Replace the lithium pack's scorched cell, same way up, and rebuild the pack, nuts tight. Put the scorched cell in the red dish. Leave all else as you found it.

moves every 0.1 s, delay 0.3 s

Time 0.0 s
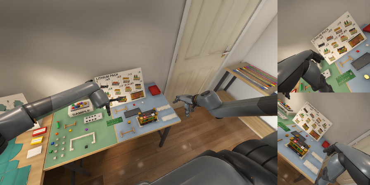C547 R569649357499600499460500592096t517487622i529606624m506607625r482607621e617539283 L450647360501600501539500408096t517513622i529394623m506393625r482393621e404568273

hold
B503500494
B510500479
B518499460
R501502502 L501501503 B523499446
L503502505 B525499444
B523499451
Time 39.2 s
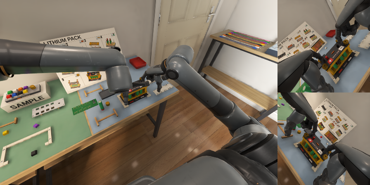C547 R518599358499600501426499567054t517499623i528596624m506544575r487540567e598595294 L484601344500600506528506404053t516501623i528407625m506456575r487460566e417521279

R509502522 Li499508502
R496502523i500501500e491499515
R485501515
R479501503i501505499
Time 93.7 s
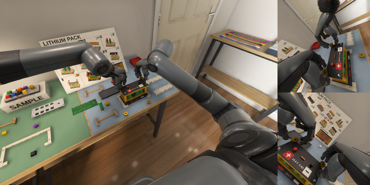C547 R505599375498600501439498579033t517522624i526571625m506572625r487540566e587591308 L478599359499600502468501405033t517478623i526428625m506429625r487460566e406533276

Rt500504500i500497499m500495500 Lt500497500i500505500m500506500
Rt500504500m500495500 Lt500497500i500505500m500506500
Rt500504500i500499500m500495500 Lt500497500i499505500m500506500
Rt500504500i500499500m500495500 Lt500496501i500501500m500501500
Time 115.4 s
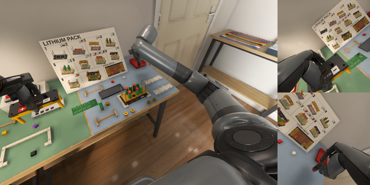C547 R501590408514597520455488589004t516532623i525561625m506545563r487542557e572579323 L406580316499600501552501414055t518490624i527419625m506419624r486457556e380520214

R504510549508512496500
R504509544507511497500
R503507535506509497500
R502504524505506498500t504509498i499490497r500501500
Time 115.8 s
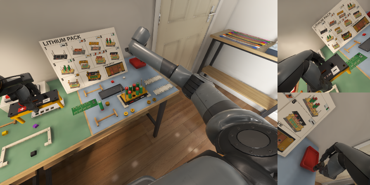C547 R503594431523594525473481594004t516532623i525561625m506545563r487542557e558575328 L406580316499600501552501414055t517490624i527419625m506419624r486457556e380520214

R501502513503504499500
R501501505
hold
hold
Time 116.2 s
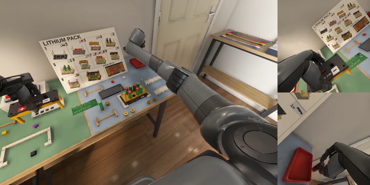C547 R505596445529591528484475596004t517532623i525561625m506545563r486543557e542569331 L406580316499600501552501414055t517490624i527419625m506419624r486457556e381520214

R500501500501500500500
hold
hold
hold
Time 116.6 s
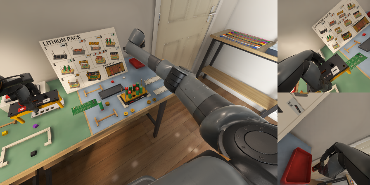C547 R505596446530591529485475596005t517532623i525561625m506545563r486543557e539568331 L406580316499600501552501414055t517490624i527419625m506419624r486457556e380520214

hold
hold
R501499499
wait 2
R500499500
hold
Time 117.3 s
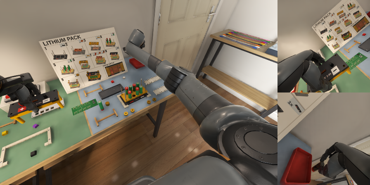C547 R505596446530591529485474595005t517532623i525561625m506545563r486543557e540568331 L406580316499600501552501414055t517490624i527419625m506419624r486457556e380520214

R499500500
R498508499
R498516499
R498521500
R496520500499499500500
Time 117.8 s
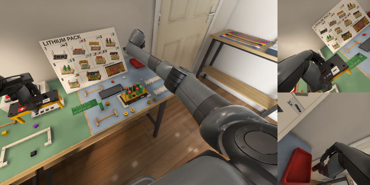C547 R505596446530591529485474595005t517532623i525561625m506545563r486543557e539568331 L406580316499600501552501414055t517490624i527419625m506419624r486457556e380520214

R493518498498499503500
R491515497497499507500t501510497
R489514496495498511500
R490516497494497514500
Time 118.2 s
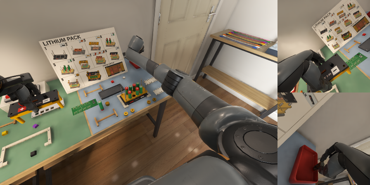C547 R503605446529591528485475596005t517532623i525561625m506545563r486543557e537570329 L406580316499600501552501414055t517490624i527419625m506419624r486457556e380520214

R492518499493498516500
R493518500493498516500
R495516500494498513500
R497514500495498511500
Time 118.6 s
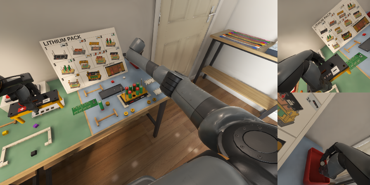C547 R498612445512597522485480597004t516533623i525560625m506545563r486543557e536572329 L406580316499600501552501414055t517490624i527419625m506419624r486457556e380521214

R499507500t501508498
hold
hold
Ri500497499
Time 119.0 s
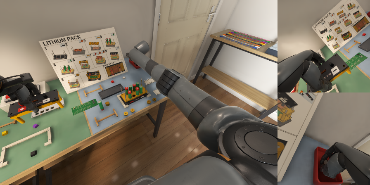C547 R495618444493599514486486598000t518540621i524553622m506545563r486543557e532570329 L406580316499600501552501414055t517490624i527419625m506419624r486457556e380521214

R500500500 Lt503478498
Rt500498500i500502500m500500503r500499502
R500501500t500489502i501511502m500500506r500498506
Rt499483502i501516502m500499510r500499507
